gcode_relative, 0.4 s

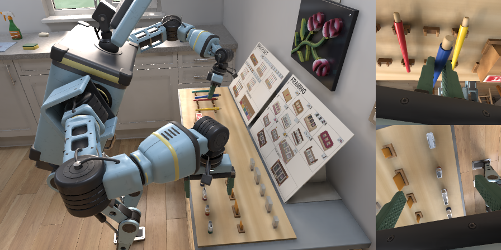R 411 -438 958, 0 1 -100, -100 1 0, 110. L 515 209 930, -31 -7 -95, -14 -98 12, 14. Base. Camera 317 -989 1559, 6 83 -55, 100 -9 -2

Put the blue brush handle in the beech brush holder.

T2 G91 G1 X-6.1 Y-65.6 Z43.9 A-13.6 B-16.8 C-13.3 S0.0
